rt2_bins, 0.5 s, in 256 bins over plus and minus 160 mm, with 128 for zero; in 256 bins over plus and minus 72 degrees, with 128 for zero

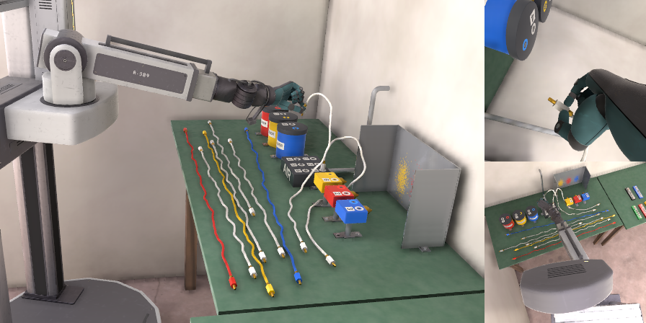R 720 284 1020, 95 -3 -31, 9 98 19, 0, tips 18 36 105, 20 57 103, 7 32 70, -8 29 64, -17 31 56. Base. Camera 701 -1433 1518, -10 92 -38, 99 13 5

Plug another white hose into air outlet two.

0 156 89 73 111 123 134 254 128 130 128 128 126 127 128 128 128 128 128 128 128 128 128 128 128 128
